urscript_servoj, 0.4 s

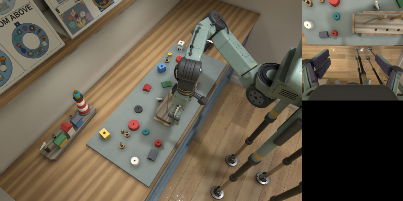R joints 21 112 -66 119 122 -99 105, 481 260 213, 0 -1 -100, 0 -100 1, 118. Torso joints 618. Base. Camera 320 730 977, 32 -48 -82, -84 -54 -1
servoj([0.3683, 1.9610, -1.1494, 2.0701, 2.1246, -1.7251, 1.8309])
rq_move(5)
set_torso([0.618])
set_base([0.000, 0.000, 0.0000])

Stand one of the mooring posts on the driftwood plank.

servoj([0.1860, 1.9251, -1.3345, 1.8403, 1.9759, -1.6932, 1.7228])
rq_move(111)
